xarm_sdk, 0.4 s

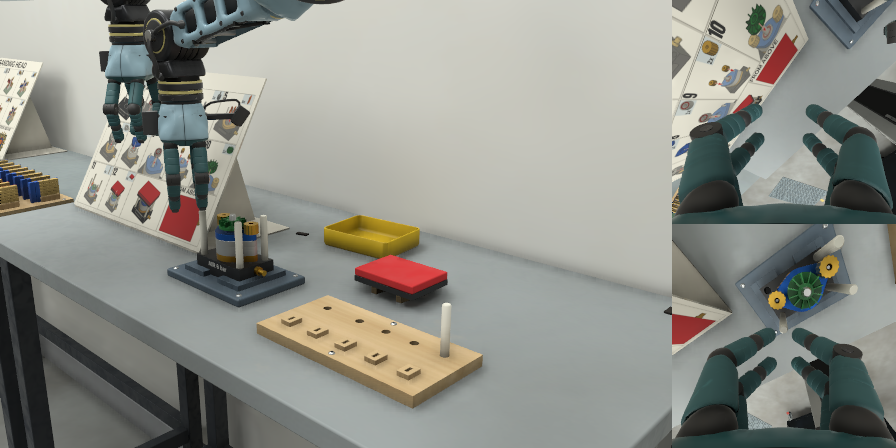R 336 2 1000, -2 -2 -100, -51 -86 3, 16, tips 19 -16 131, 19 16 131, -19 16 131, -19 -16 131. L 374 191 1069, 0 0 -100, -79 -61 0, 44, tips 19 30 131, 19 -30 131, -19 -31 131, -19 30 131. Base. Camera -198 -835 1258, 67 68 -29, 71 -70 -1
right.set_servo_cartesian([336.0, 1.6, 1000.0, 178.4, 0.3, -30.4])
right.set_gripper_position(122)
right.move_thumb(19.0, -16.2, 130.9)
right.move_index(18.6, 16.0, 131.0)
right.move_middle(-18.6, 16.2, 131.2)
right.move_ring(-18.6, -16.4, 131.1)
left.set_servo_cartesian([373.7, 191.3, 1069.2, 179.9, -0.1, -52.4])
left.set_gripper_position(338)
left.move_thumb(18.6, 30.3, 130.9)
left.move_index(18.6, -30.4, 131.2)
left.move_middle(-18.6, -30.8, 131.4)
left.move_ring(-18.6, 30.1, 131.1)
base.move(0.0, 0.0, 0.0)

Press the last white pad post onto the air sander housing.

right.set_servo_cartesian([337.0, -4.8, 1019.7, 178.3, 0.3, -32.2])
right.set_gripper_position(131)
right.move_thumb(18.5, -16.7, 130.9)
right.move_index(18.6, 17.1, 131.0)
right.move_middle(-18.6, 17.2, 131.2)
right.move_ring(-18.6, -16.9, 131.6)
left.set_servo_cartesian([373.8, 191.0, 1097.2, 180.0, -0.1, -52.4])
left.set_gripper_position(335)
left.move_thumb(18.6, 29.6, 130.9)
left.move_index(18.6, -30.3, 131.3)
left.move_middle(-18.6, -31.1, 131.3)
left.move_ring(-18.6, 30.1, 131.2)
base.move(0.2, -0.2, 0.0)
